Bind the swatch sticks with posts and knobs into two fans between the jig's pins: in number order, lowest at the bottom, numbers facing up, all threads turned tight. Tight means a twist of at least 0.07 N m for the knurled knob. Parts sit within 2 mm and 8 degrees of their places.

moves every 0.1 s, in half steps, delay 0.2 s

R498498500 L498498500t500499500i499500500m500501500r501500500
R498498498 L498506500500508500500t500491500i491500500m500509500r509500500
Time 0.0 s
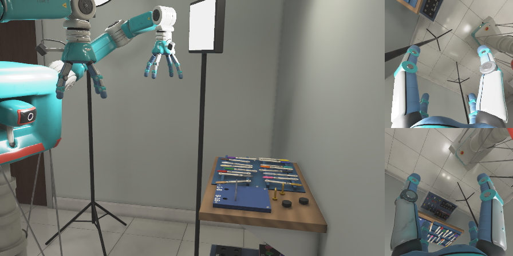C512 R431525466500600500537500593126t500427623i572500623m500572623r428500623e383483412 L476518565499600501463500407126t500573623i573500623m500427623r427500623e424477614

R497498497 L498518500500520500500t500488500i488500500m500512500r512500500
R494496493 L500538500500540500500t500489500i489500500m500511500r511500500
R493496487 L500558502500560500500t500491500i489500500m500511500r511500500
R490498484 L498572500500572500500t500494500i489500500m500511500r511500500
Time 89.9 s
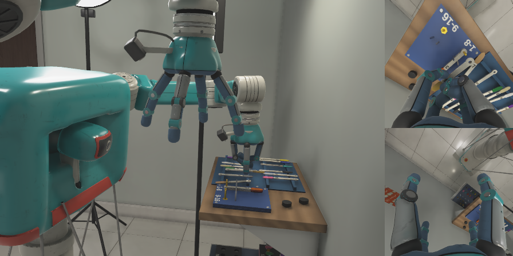C512 R504525371499600500529500596126t500427623i572500623m500572623r428500623e458485315 L541572457503600499401503516000t500488605i510500622m500516578r490500623e522529527

L496524499
L498522500
L498520500
L498520500
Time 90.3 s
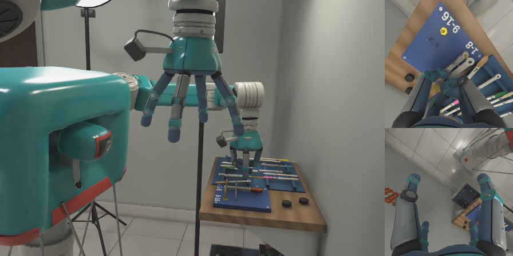C512 R504525371499600500529500596126t500427623i572500623m500572623r428500623e458485315 L540577457503600499401503515000t500488605i510500622m500516578r490500623e522531527

L498520500
L498518500
L498512500
L500504500
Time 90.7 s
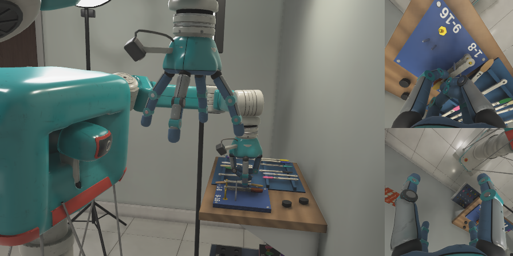C512 R504525371499600500529500596126t500427623i572500623m500572623r428500623e458485315 L540582457503600499401503515000t500488605i510500622m500516578r490500623e522534527

hold
L498498500
hold
hold
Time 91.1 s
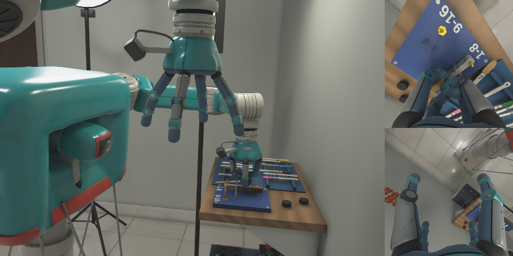C512 R504525371499600500529500596126t500427623i572500623m500572623r428500623e458485315 L540583457503600499401503515000t500488605i510500622m500516578r490500623e522534527

hold
Lt500498500i508500500r494500500
Lt500497498i509500500r491500500
Lt500497497
Lr496500500
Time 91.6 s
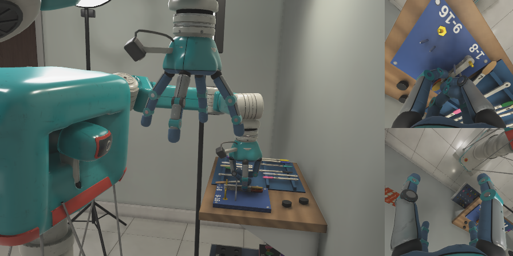C512 R504525371499600500529500596126t500427623i572500623m500572623r428500623e458485315 L540583457503600499401503515000t500489606i514500622m500516578r487500623e522534527

Li500500501r501500500
Li498500501
Li497500501
Lr502500500
Lt500498498r501500500
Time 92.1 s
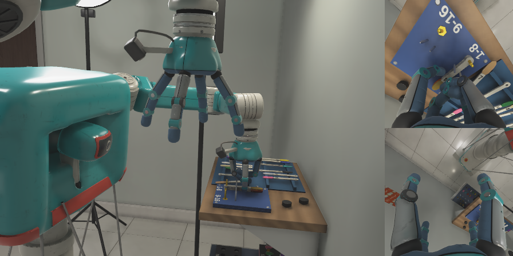C512 R504525371499600500529500596126t500427623i572500623m500572623r428500623e458485315 L540583457503600499401503515000t500488605i517500623m500516578r484500623e522534527

Lt500498499
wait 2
L498484500t500498499
L498472502t500498499
L505458511
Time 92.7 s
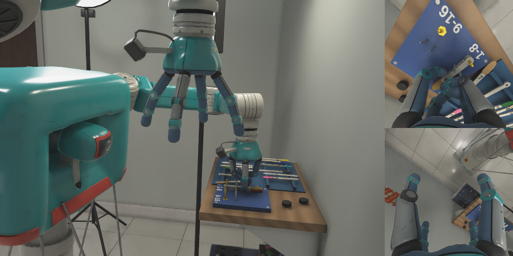C512 R504525371499600500529500596126t500427623i572500623m500572623r428500623e458485315 L540583457503600499401503515000t500488606i515500623m500516578r485500623e522534527

L512452526t500497497
L528464555t500497496
L543482583
L553492601500500502500
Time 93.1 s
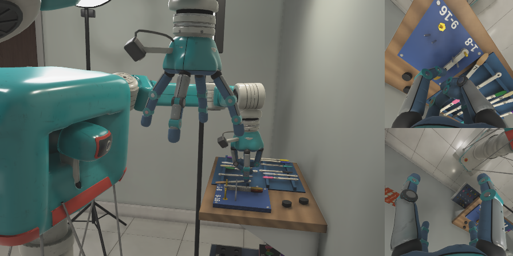C512 R504525371499600500529500596126t500427623i572500623m500572623r428500623e458485315 L543575461503600499401503515000t500488606i515500623m500516578r485500623e520529532

L556496606
L556496606
L554498609500502502500
L554498609
